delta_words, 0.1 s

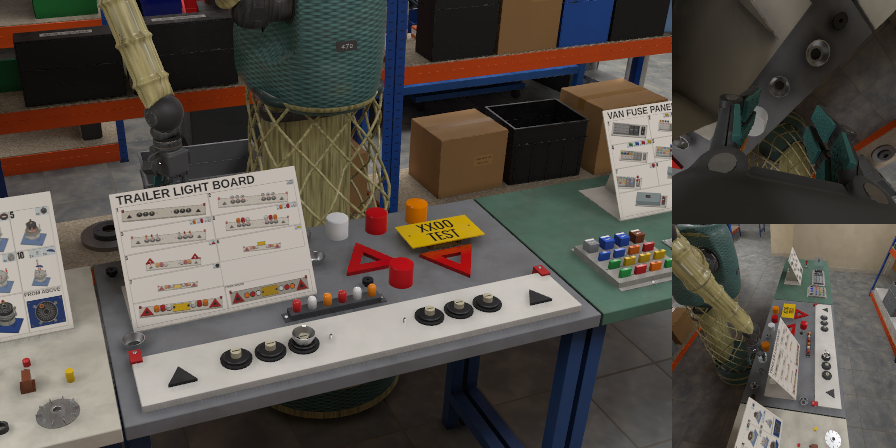R -380 897 1696, 0 100 0, -72 0 70, 68. Base. Camera 1058, 0 49 87, 100 -1 0

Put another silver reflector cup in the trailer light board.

R left 46 down 44 near 16 cw 6 B500500500
